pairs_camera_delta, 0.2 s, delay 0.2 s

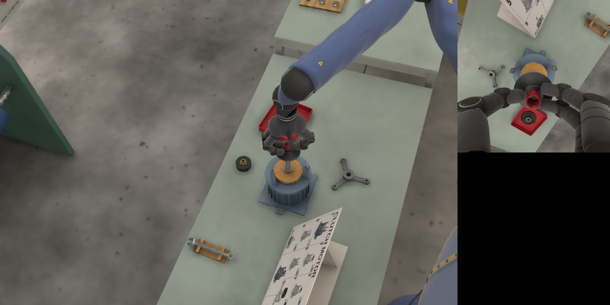R 187 -12 1692, 11 54 84, -99 7 8, 26, tips 0 -27 159, 15 21 160, -15 23 161. Base. Camera 1700, -11 -54 -84

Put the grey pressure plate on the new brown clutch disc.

position x=+1 y=+13 z=+19 grip=-15 thumb thumb_x=+0 thumb_y=+18 thumb_z=-10 index index_x=+0 index_y=-15 index_z=-8 middle middle_x=+0 middle_y=-16 middle_z=-8 | base forward=+0 left=+0 turn_left=+0.0
